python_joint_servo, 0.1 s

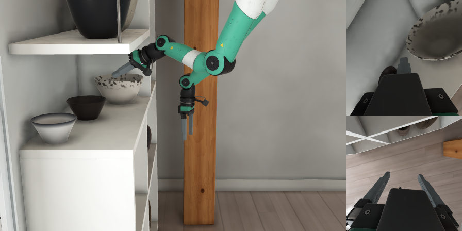R joints -3 30 25 0 -55 3, 354 -181 757, 0 0 -100, 0 -100 0, 80. L joints -18 20 89 -20 -52 -17, 560 87 1058, 87 0 -50, -31 -78 -54, 0. Torso joints 412. Base. Camera -226 1542 1312, 34 -91 -25, -94 -35 0
right.servo_j([-0.054, 0.528, 0.430, -0.001, -0.958, 0.054])
right.gripper.move(0.080)
left.servo_j([-0.311, 0.345, 1.560, -0.341, -0.904, -0.300])
left.gripper.move(0.000)
torso.move(0.412)
base.move(0.000, 0.000, 0.000)

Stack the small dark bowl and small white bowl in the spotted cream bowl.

right.servo_j([-0.054, 0.527, 0.431, 0.000, -0.959, 0.054])
left.servo_j([-0.300, 0.333, 1.565, -0.334, -0.891, -0.312])
